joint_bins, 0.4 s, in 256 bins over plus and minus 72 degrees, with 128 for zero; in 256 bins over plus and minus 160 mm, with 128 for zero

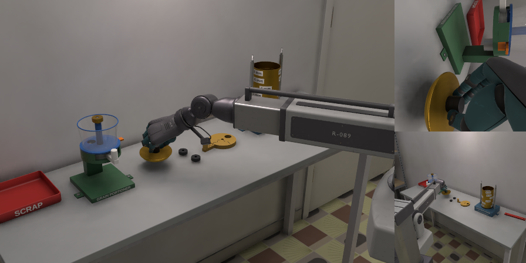R joints -5 88 113 15 -37 -75, 800 87 71, 56 -35 -75, 53 85 -1, 19, tips 15 31 121, 21 66 123, 4 65 122, -12 61 119, -27 62 108. Torso joints 503. Camera -3 1144 765, 47 -77 -44, -85 -52 0

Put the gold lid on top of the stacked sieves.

134 136 96 106 123 157 10 128 126 129 128 129 128 128 129 129 128 128 128 128 128 128 128
